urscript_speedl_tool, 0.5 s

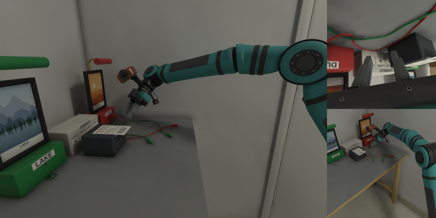R -169 229 703, -55 70 -45, 65 3 -76, 36. Camera 308, -1 28 96, 100 2 0

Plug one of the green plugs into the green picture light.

speedl(in_tool([0.008, 0.088, 0.012, -0.49, 0.09, -0.52]), a=5)
rq_move(165)
